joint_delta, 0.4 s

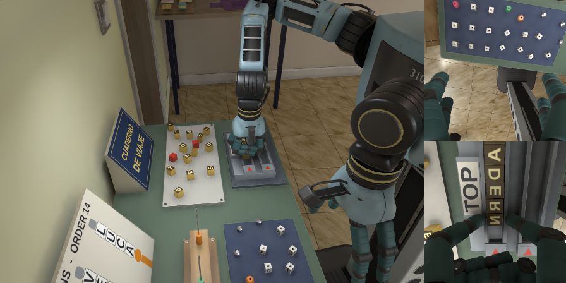R joints 110 47 -125 123 -89 66 79, 382 -166 923, -1 0 -100, -99 14 1, 24, tips 19 -20 131, 19 20 131, -19 -19 81, -19 12 105. L joints 127 69 -109 128 -70 95 -32, 360 241 1091, 0 0 -100, 0 -100 0, 112, tips 19 66 131, 19 -66 131, -19 -66 131, -19 66 131. Torso joints 723. Base. Camera 607 480 1504, -15 -77 -62, -98 21 -3

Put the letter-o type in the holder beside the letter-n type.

R515516522413556536488499t500500500i500500500m500498504r500508490 L500499500499500500500500 B500500500
